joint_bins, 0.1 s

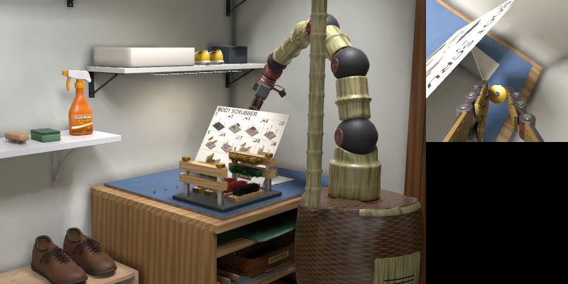R joints 7 14 34 64 23 46 -79, 797 -16 232, 42 23 -88, 80 -55 24, 27. Torso joints 194. Base. Camera -1406 1107 541, 91 -39 -17, -40 -92 1

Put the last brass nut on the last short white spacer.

128 122 126 130 124 137 118 37 128 128 128 128
